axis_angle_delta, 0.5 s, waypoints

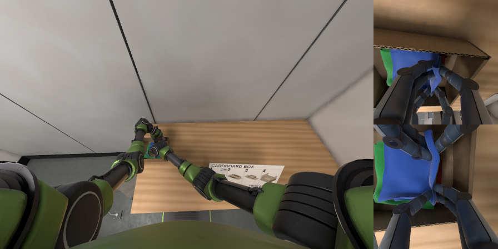R 461 204 47, 24 -11 -96, 7 -99 13, 0, tips 0 -12 145, 12 4 147, -12 6 147. L 544 212 47, -23 -11 -97, 8 -99 9, 1, tips 0 12 145, 12 -6 146, -12 -5 147. Base. Camera 106 2 971, 56 0 -83, -1 -100 0

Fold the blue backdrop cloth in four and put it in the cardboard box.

right position: 0.0 0.0 0.0; rotation: -0.99 0.14 -0.02 0.1; gripper: 1.5; thumb: 0.0 -0.5 0.0; index: 0.0 1.1 -0.1; middle: 0.0 0.9 0.0
left position: 0.0 0.0 0.0; gripper: 1.5; thumb: 0.0 0.3 0.0; index: 0.0 -0.9 0.1; middle: 0.0 -1.1 0.0
